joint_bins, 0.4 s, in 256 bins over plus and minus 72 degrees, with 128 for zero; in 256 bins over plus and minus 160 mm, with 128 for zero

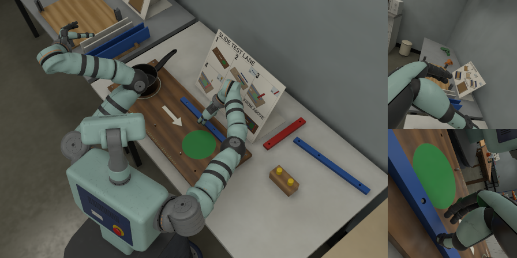R joints 93 21 -68 41 -96 117 9, 559 15 873, 8 36 -93, -96 26 2, 27, tips 13 19 105, 21 58 106, 5 58 105. L joints 124 11 43 124 39 164 128, 388 380 1353, 93 -17 -31, -16 -98 8, 81, tips 13 10 103, 18 -89 104, 3 -89 105. Torso joints 176. Base. Camera -210 -586 2259, 42 37 -83, 57 -82 -8

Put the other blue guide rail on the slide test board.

136 139 110 140 125 155 87 115 128 127 128 127 130 128 128 130 128 128 128 128 128 128 128 128 255 128 128 128 128 128 128 128 128 128 128 128 128 128
